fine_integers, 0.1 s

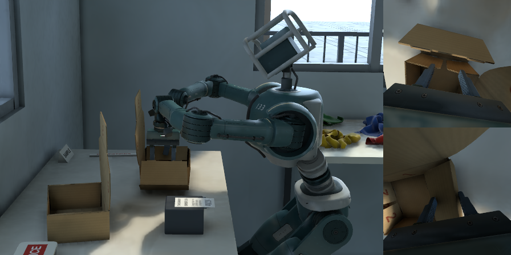R 450 -160 76, 20 17 -97, 5 -99 -16, 52. L 449 68 91, 1 0 -100, 100 1 1, 58. Base. Camera 336 2011 668, 1 -97 -22, -100 -1 1
45028,-15957,7601,-29618,-519,-3051,5246,44893,6805,9130,22042,22244,126,5806,0,0,0

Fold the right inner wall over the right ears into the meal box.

45732,-16097,5665,-30791,-296,-5608,5234,44849,6873,8493,22113,22278,90,5828,-1,-6,-2
